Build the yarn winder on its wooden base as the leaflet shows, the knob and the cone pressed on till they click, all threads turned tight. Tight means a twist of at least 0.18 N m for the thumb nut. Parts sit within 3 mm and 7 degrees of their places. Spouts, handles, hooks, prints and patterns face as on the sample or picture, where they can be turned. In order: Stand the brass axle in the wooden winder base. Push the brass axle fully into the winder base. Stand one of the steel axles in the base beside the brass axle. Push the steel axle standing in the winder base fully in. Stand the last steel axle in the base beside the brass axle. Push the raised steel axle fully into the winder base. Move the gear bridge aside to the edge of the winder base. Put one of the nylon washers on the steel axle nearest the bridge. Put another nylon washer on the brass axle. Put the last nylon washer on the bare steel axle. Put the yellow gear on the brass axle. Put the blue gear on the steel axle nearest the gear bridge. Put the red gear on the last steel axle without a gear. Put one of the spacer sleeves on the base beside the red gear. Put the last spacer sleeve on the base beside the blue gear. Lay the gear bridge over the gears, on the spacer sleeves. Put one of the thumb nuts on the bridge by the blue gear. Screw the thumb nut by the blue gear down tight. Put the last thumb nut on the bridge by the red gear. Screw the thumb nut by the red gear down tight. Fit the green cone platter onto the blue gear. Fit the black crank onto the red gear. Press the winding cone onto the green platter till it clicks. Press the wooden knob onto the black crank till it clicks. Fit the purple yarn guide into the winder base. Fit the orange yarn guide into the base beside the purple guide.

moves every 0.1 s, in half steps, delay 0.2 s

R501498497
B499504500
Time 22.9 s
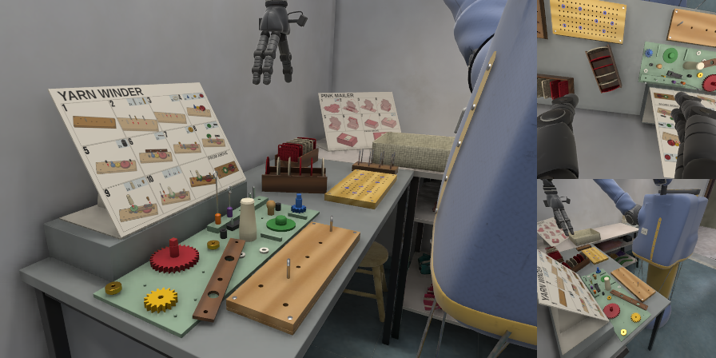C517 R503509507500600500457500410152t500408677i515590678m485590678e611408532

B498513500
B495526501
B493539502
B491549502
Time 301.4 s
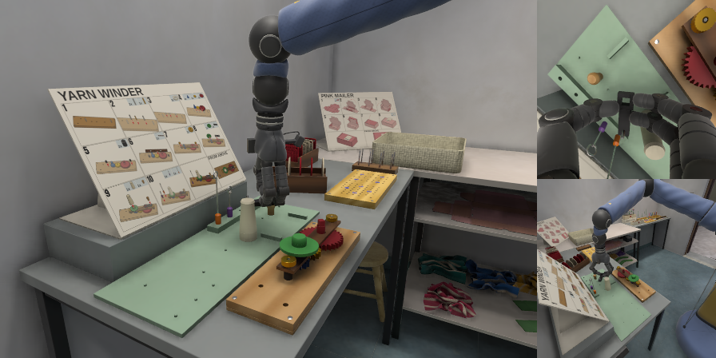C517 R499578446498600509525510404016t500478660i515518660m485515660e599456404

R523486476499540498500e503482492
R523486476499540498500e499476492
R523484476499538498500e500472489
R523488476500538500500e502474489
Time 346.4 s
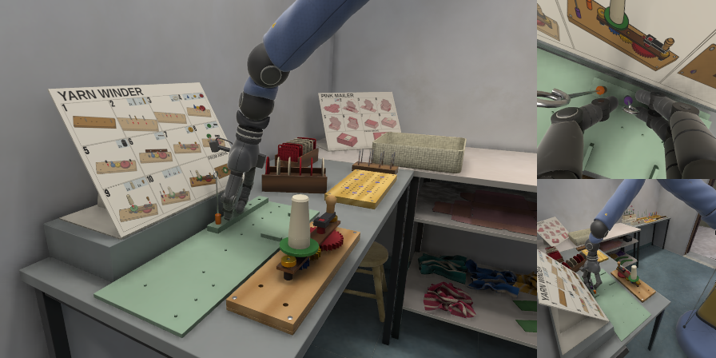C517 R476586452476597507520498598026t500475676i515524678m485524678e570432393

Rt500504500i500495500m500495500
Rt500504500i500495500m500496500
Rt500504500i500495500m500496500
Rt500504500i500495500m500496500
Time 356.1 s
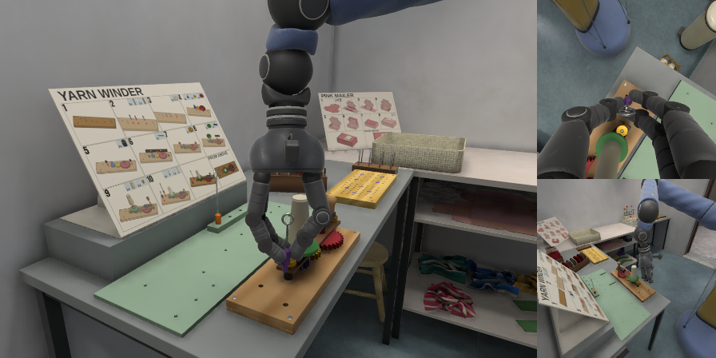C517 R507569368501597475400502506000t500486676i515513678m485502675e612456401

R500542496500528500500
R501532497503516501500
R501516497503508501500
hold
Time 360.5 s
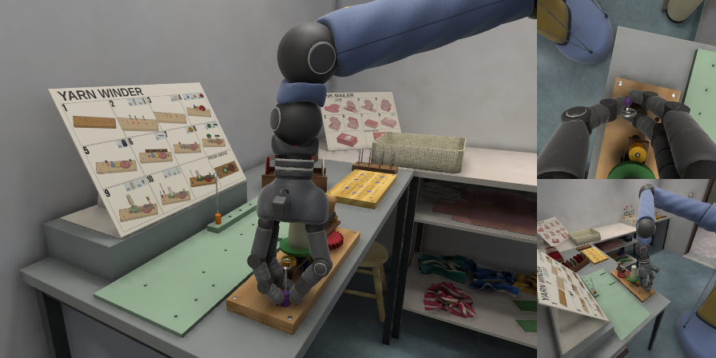C517 R508587368496597478407504535000t500487676i515512677m485499674e613468405

R501498497
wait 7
Rt500513495i500483493m500496498
Rt500505498i500493497m500498499
Rt500499500i500501500m500501500
R501498497t500498500i500502500m500502500
Rt500497500i500503500m500503500
Rt500496500i500504500m500504500
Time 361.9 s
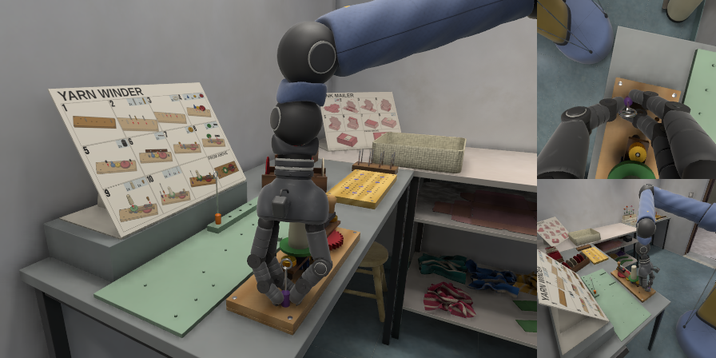C517 R508587368496598478407504535000t500486676i515513678m485500674e613468405

hold
Rt500500499
Rt500501500i500499500m500509502
R504490500500502504500t500500501i500499500m500511503e529542502
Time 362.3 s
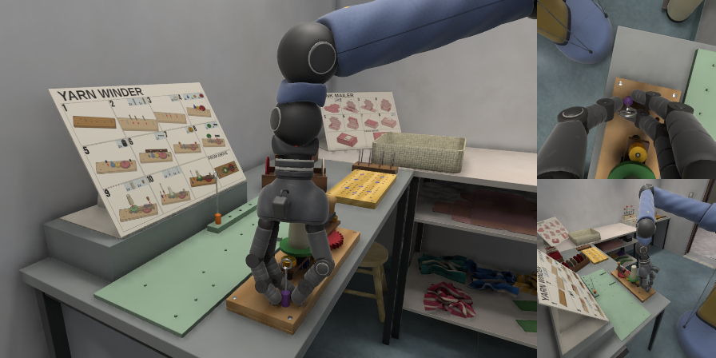C517 R508587368496598478407504535005t500482676i515517678m485503674e613468405

R505484502499502509500t500499501m500510503e555584504
R504484499500502511500m500506502e558606505
R500490496500500506500t500499500e532572505
Re510526503
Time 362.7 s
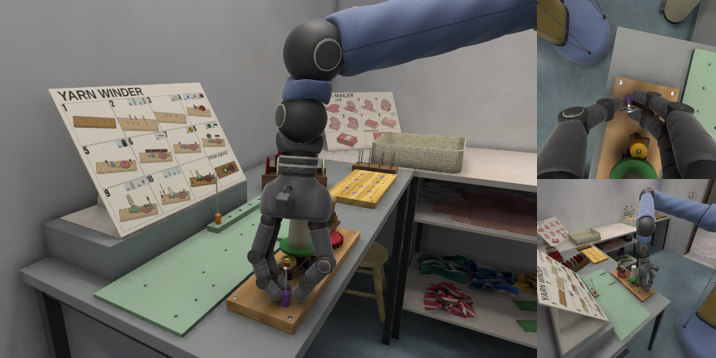C517 R508586369493597478407502536010t500482676i515518678m485513677e619476405

Rm500501500
Rt500504500i500496500m500497500
Rt500505500
Rt500505500i500495500m500496500
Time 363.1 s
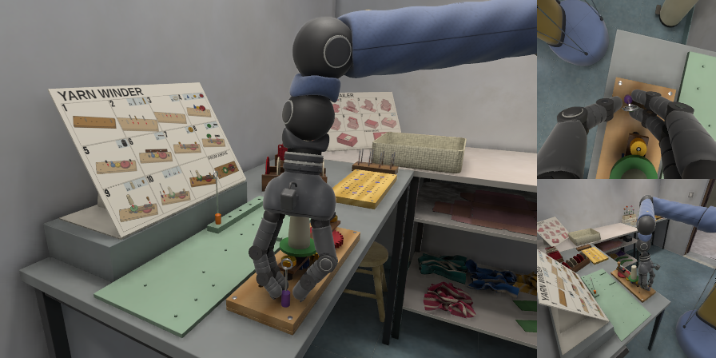C517 R508585369490597478407499536012t500481676i515517678m485516678e622484405

Rt500505500i500501500m500496501
Rt500505500i500501500m500496501
Rt500499500m500496500
Rt500505498i500494498m500496498
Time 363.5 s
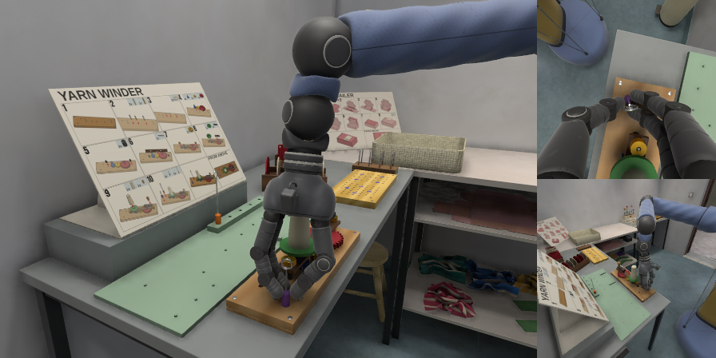C517 R508585369490597478407499536004t500487677i515515679m485512678e622484405

Rt500516492i500485494m500489494
Rt500526486i500478490m500483491
Rt500519490i500482493m500489495
hold
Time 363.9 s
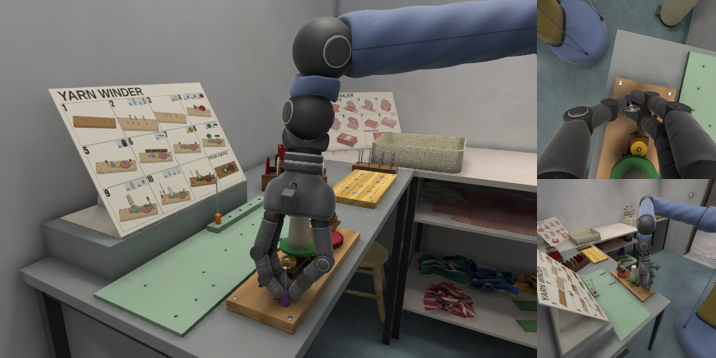C517 R508585369490597478407499536000t500489676i515515678m485505676e622484405

hold
Ri500481492
R499498498t500513494i500485494m500496498e503508501
R499502498t500510495i500487495m500498499e504496500
R499506498t500512495i500486495m500497499e502486499
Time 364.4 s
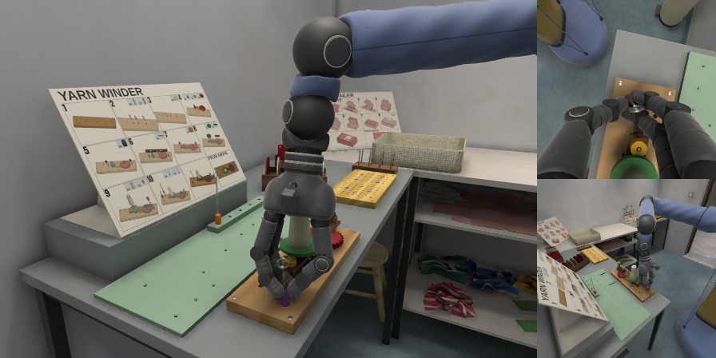C517 R508585369490597478407499536000t500491675i515514678m485502674e622484405

R499510498t500515493i500484494m500494498e500486500
R502514499500500500500t500518491i500481492m500492496e499490498
R502518499t500521489i500479491m500490495e502496499
R502522499t500524487i500478491m500488494
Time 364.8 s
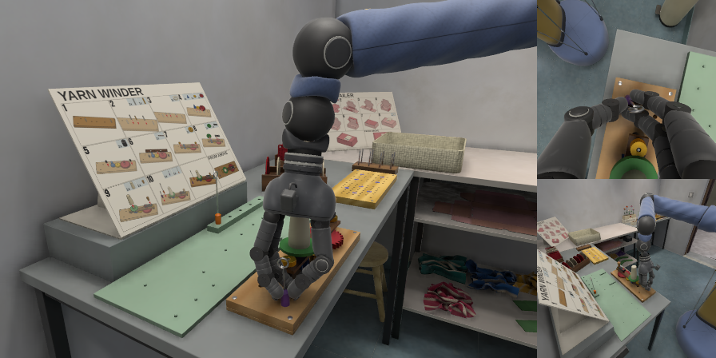C517 R508585369490597478407499536000t500491675i515514678m485502675e622481405

R499498498500500500500t500526485i500476490m500487493
hold
R499502498i500476489
Rt500526485i500480491
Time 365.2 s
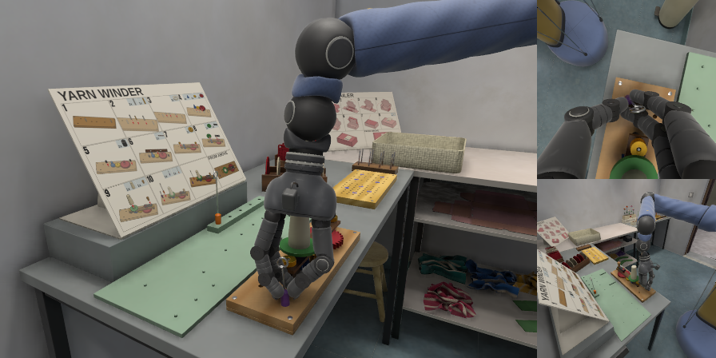C517 R508585369489597477407498536000t500492675i515511677m485501674e623479405

hold
hold
hold
R501502497t500521489i500483493m500491495
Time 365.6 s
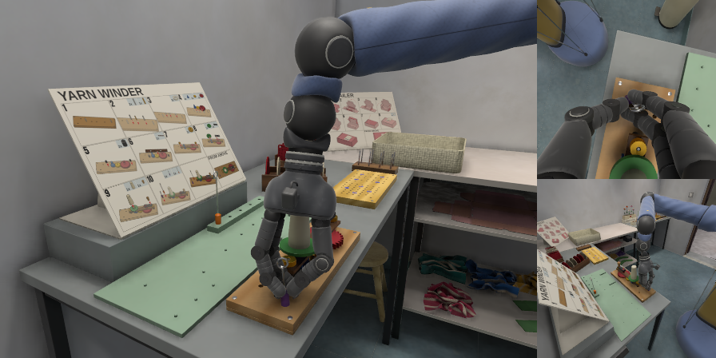C517 R508585369489597477407498536000t500492675i515511677m485500674e623479404

R501498497t500515493i500488495m500494497
Rt500505498i500496498m500498499
Rt500498501i500503501m500499500
R499502498t500497500i500505501m500501500
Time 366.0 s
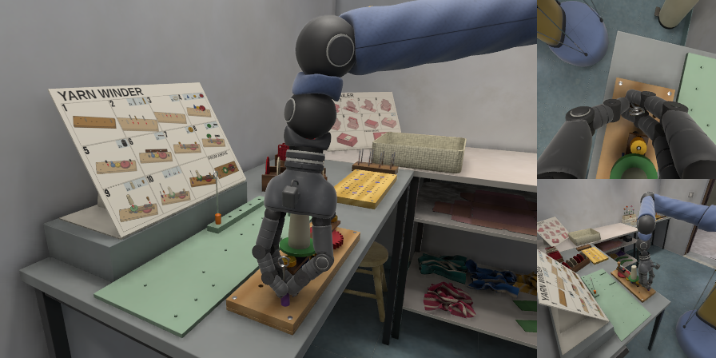C517 R508584369489597477407498536000t500493674i515508676m485502675e623479404

R499502498502502499500t500496500i500507501m500502500
Rt500495500i500508501m500504500
Rt500493501i500511502m500511502
Rt500493502i500511503m500512503
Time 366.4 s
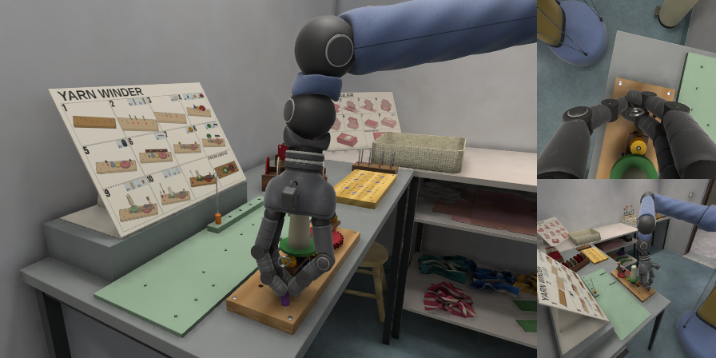C517 R508584369489597478407498537000t500490674i515510675m485502674e623479404

Ri500509502m500510502
Rt500497501i500501501m500506502
Ri500496500
R501504497501500497500m500502501
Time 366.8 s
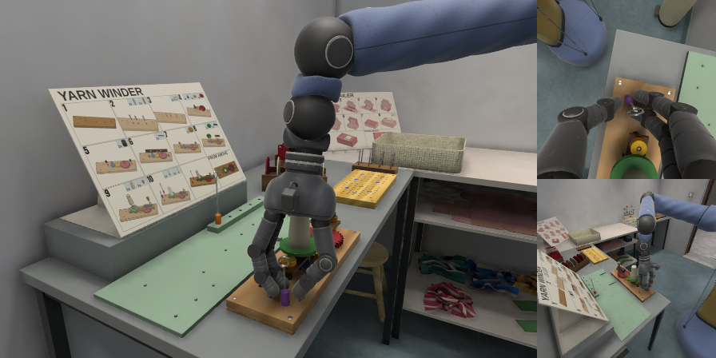C517 R508585369489597478407498537013t500483676i515523678m485515677e622479404

R502510499501496497500t500499500
R500508500502484499500
R498500501503474501500i500498500
R497498499500478500500
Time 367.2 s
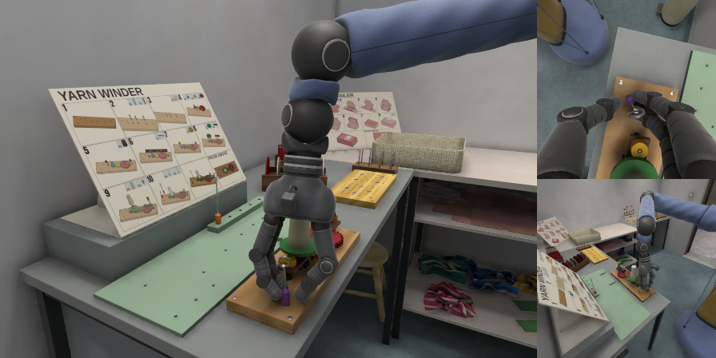C517 R509586369491597478406499535014t500481676i515519678m485517678e621477405

hold
Ri500498499
Rt500504500m500496500
hold
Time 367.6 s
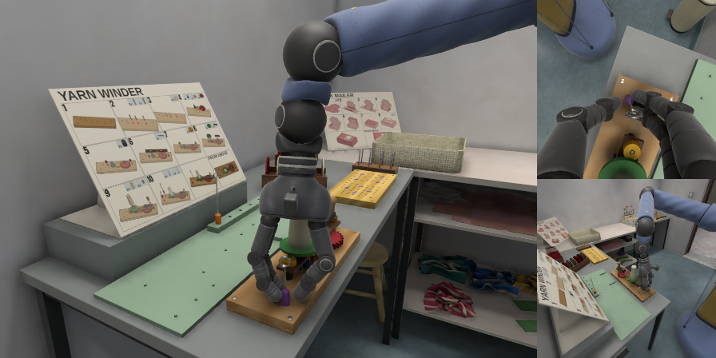C517 R508586369494597477403499523014t500481676i515518679m485517678e617471405

Rt500504500m500495500
Rt500504500m500495500
Rt500504500i500499500m500495500
Rt500504500i500499500m500495500
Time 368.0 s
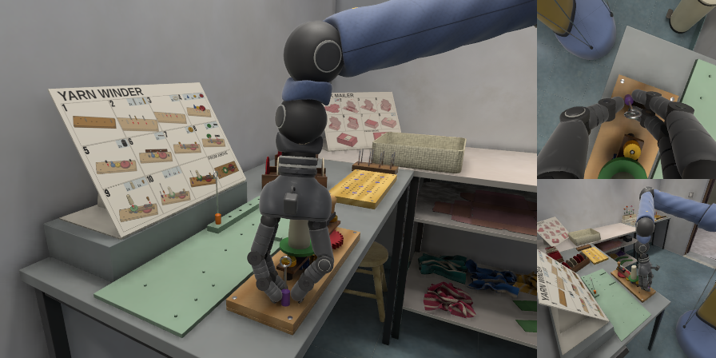C517 R508586369494597477403499523007t500485676i515518678m485513678e617472405

Rt500501500m500501500
Rt500505498i500495498m500498499
Rt500509495i500491496m500495497
Rt500512494i500489496m500491496
Rm500493497
